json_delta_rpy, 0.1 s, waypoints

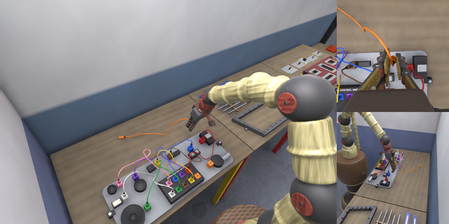R 612 -16 970, 27 6 -96, 23 -97 0, 12. Base. Camera 31 411 1755, 64 -31 -70, -38 -92 6

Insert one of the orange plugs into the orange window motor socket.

{"arm": {"position": {"x": -43.6, "y": -8.2, "z": 35.6}, "rotation": {"roll": 0.2, "pitch": -0.3, "yaw": 0.1}, "grip": 0.05}, "base": {"forward": 0.8, "left": -0.2, "turn_left": 0.0}}
